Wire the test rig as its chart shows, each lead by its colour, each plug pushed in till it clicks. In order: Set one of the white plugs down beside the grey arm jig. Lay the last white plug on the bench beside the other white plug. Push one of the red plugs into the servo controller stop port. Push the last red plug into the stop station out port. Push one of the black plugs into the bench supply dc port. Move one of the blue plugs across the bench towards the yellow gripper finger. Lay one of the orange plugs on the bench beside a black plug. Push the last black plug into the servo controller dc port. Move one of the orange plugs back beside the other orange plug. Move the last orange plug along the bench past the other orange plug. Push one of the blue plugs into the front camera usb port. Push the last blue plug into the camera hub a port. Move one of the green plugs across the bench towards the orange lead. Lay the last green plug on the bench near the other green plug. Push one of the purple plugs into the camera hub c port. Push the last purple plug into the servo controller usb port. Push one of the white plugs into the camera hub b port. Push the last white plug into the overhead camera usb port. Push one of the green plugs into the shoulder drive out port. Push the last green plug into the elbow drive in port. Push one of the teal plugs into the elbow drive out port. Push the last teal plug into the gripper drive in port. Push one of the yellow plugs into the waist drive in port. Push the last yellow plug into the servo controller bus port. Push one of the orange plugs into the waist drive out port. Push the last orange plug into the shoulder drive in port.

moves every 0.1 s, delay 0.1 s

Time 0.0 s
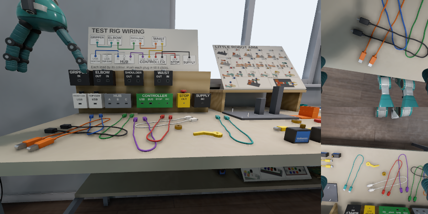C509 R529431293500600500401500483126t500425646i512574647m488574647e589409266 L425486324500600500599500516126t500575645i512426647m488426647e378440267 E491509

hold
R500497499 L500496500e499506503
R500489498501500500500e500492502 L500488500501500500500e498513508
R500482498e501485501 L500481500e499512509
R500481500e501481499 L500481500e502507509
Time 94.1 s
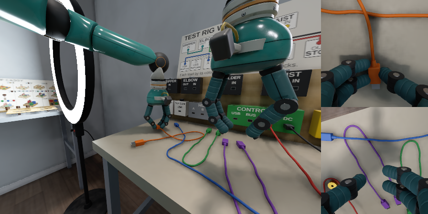C509 R528515296508599507436500577021t500480645i512519647m488518647e593450267 L491536356497599511410502457009t500514644i512486646m488488646e425457327 E523509

L492493487499483501500
L492494487499483500500
L493494487499483500500
L494495485499482501500e496493498
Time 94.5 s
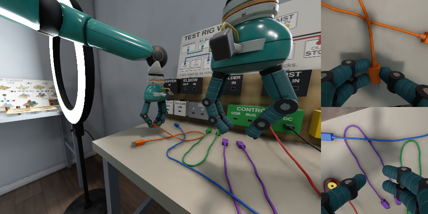C509 R528515296508599507436500577021t500480645i512519647m488518647e592450267 L488533351494599509424501435010t500514645i512486646m488488646e422454326 E523509

Re500499501 L495496484500482501500e497492498
L495497484500483500500e497495498
L495499483499483500500e497496498
L496497483499483500500e496496498
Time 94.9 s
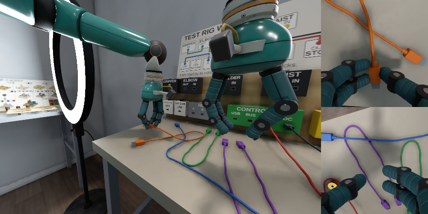C509 R528515296508599507436500577021t500480645i512519647m488518647e592450267 L485531344491599506444500417010t500514645i512486646m488488646e420452325 E523509

L497499482500482501500e498498499
L498499481500482500500e499498499
L498500481500483500500e499498499
L498500481500483500500e499498499
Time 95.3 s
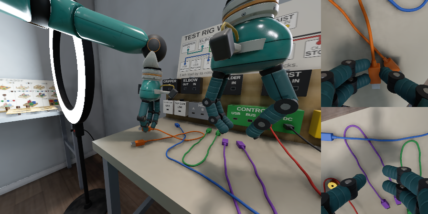C509 R528515296508599507436500577021t500480645i512519647m488518647e592450267 L484531336490599504465500406010t500514645i512486646m488488646e419450325 E523509

L499501481499484500500e499497499
L500502480500484500500e500500500
L502504480500484500500e503501501
L504507479500484500500e506501502
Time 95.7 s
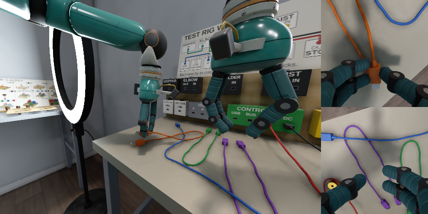C509 R528515296508599507436500577021t500480645i512519647m488518647e593450267 L484531327489599501492500400010t500514645i512486646m488488646e419449324 E523509

L505509478501485500500e509500502
L506512478501486500500e512502503
L505514484500490500500e510507504
L502515492500495500500
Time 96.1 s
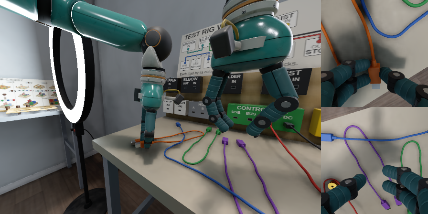C509 R528514296508599507436500577021t500480645i512519647m488518647e593450267 L486535317489599500514502401010t500514645i512486646m488488646e423449325 E523509

L501511497
hold
hold
hold
Lt500490496i500508497m500508497
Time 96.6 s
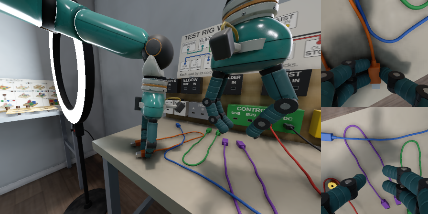C509 R528515296508599507436500577021t500480645i512519647m488518647e592450267 L487539316489599500517502401010t500514645i512486646m488488646e425452326 E523509

Lt500501500i500501500m500501500
Lt500501500i500498500m500498500
Lt500502500i500497500m500497500
Lt500502500
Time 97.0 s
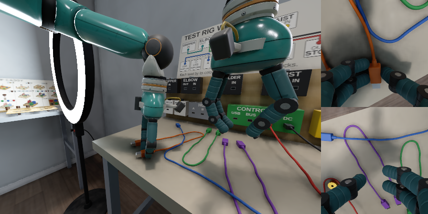C509 R528515296508599507436500577021t500480645i512519647m488518647e592450267 L487539316489599500517502401014t500516645i512485646m488487646e425452326 E523509

Lm500498500
Lm500497500
Lt500501500i500499500m500497500
Lt500501500
hold
R499500501 L500495501
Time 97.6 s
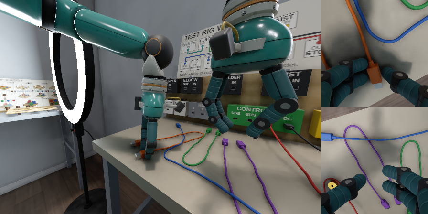C509 R528515296508599507436500577021t500480645i512519647m488518647e592450267 L487539316489599500517502401019t500519645i512483646m488482646e424452326 E523509

R498500501 L500484502500501500500
R497500502 L501471504500503500500
R495500503 L501460506500506500500
R490500506500501500500 L502457511500510500500
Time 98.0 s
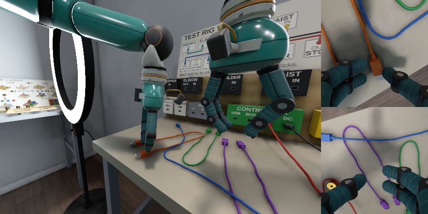C509 R527515296508599507436500577021t500480645i512519647m488518647e592450267 L487532317489599500515502401020t500519645i512482646m488482646e423449325 E523509

R484501510 L504463517500515500500
R479501513501502500500 L506477523500521500500e502490497
R475501516 L507490529500525500500
R473501517500502500500 L507498531500527500500
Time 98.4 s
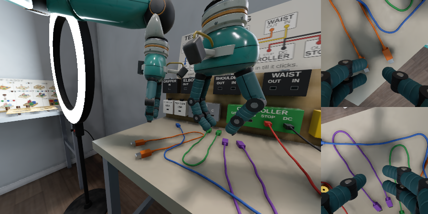C509 R520515300509599507438500578021t500480645i512519647m488518647e585450272 L488517324490599503492502400020t500519645i512482646m488482646e421443323 E523509

R473501518500502501500 L506501532500528501500
R473501518501502501500 L507500532500528500500
R472501517 L507500532500528500500
R472500517501501500500e469500509 L507500531500527500500
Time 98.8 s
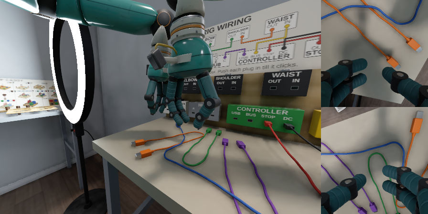C509 R508516308508599507440500580021t500480645i512519647m488518647e573452277 L491516338491599506452501412020t500519645i512482646m488482646e423445324 E523509

R473500518501502500500e469498507 L507500531501527500500
R473501517501502500500 L507500532501528500500
R473501517501502501500 L506501532500528500500e509505503
R473501518501502501500 L507500532500528500500e509503502
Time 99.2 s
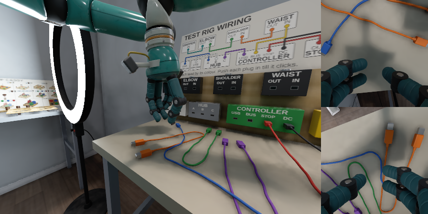C509 R496516316509599507442500581021t500480645i512519647m488518647e559452281 L495516352494599509421500439020t500519645i512482646m488482646e427448326 E523509

R473501518 L507500531501528500500
R473502517501502500500 L507501531501528500500
R473501517 L507499531501527500500
R476500515501501500500 L506499527501524500500
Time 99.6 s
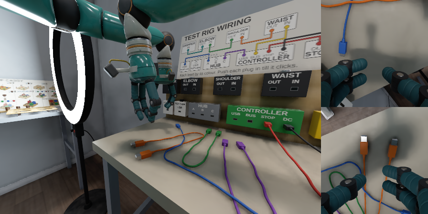C509 R484517324508599507444499583021t500480645i512519647m488518647e544455282 L498517366498599510403500477020t500519645i512482646m488482646e432452327 E523509

R482500511501501500500 L504500520500518500500
R490500507 L503500513500511500500
R496500503 L501500505501505500500
hold
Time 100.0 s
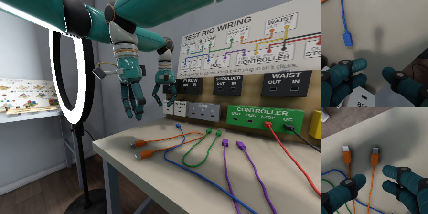C509 R476517329509599507446499584021t500480645i512519647m488518647e532457281 L500517376500599510400500504020t500519645i512482646m488482646e437455328 E523509

hold
L500500500
R501505500
R503515501500501500500
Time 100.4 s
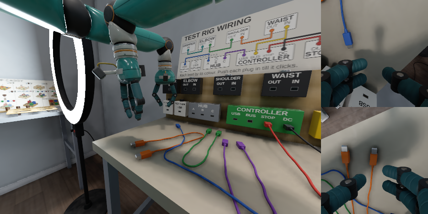C509 R476517329508599508446498584021t500480645i512519647m488518647e532457281 L500517376501599511400500506020t500519645i512482646m488482646e437455328 E523509

R504525502
R505533502500501501500
R504535501
R502532501500501500500e500515501
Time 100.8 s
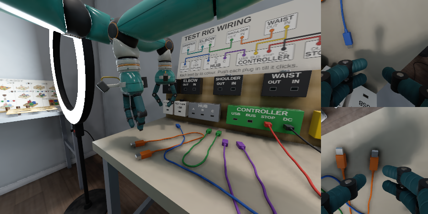C509 R478527330508599507447498585021t500480645i512519647m488518647e534463282 L500517376501599511400500506020t500519645i512482646m488482646e437455328 E523509

R500526500 Le502496500
R500517500
R501508500
hold
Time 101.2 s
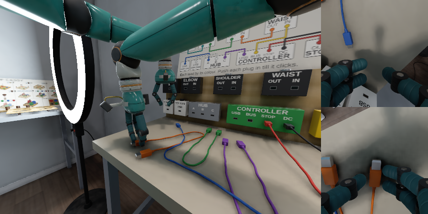C509 R478537330508599507448498585021t500480645i512519647m488518647e533468283 L500516376501599511400500506020t500519645i512482646m488482646e437453328 E523509

hold
Rt500504500i500496500m500496500
Rt500505500i500495500m500495500
Rm500495500
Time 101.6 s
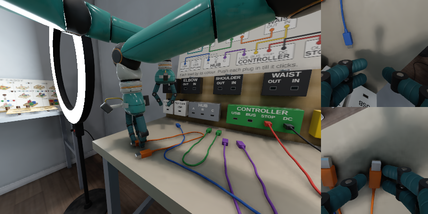C509 R478538330508599508448498585019t500482645i512518646m488517647e534468283 L500516376501599511400500506020t500519645i512482646m488482646e437453328 E523509

Rt500505500i500495500m500495500
Rt500499500i500495500m500495500
Rt500505498i500496499m500496498
Rt500516492i500488495m500488494
Rt500527485i500481491m500481490
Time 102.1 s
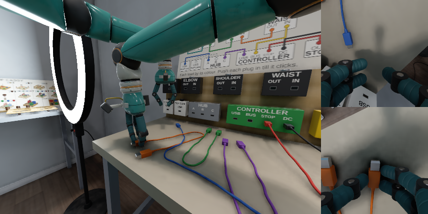C509 R478538330508599508448497585014t500484646i512516647m488513647e534468283 L500516376501599511400500506020t500519645i512482646m488482646e437453328 E523509

R501500499t500528485i500479491m500479490
R504492499500499499500i500480491
R509481498499497499500t500526486m500479490
R520474494499493500500
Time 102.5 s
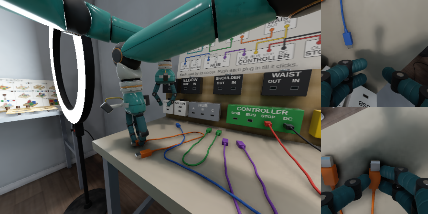C509 R479538330508599507448498585010t500486644i512514646m488512646e534468283 L500516376501599511400500506020t500519645i512482646m488482646e437453328 E523509

R530472489499489500500
R537472488499487499500e543478499
R538473487498486499500e544479495
R537474487499484500500e544483493
